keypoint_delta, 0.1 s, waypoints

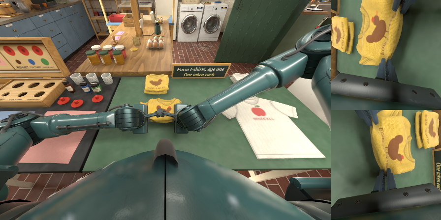R 45 426 304, -15 81 56, 0 -57 82, 7. L -85 431 305, 12 81 57, 1 57 -82, 4. Base. Head 0 50. Camera 456, 0 77 64, 100 0 0

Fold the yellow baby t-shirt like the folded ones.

R500504513500495505500500498 L500504513499496505500500497 B500500500 E502498
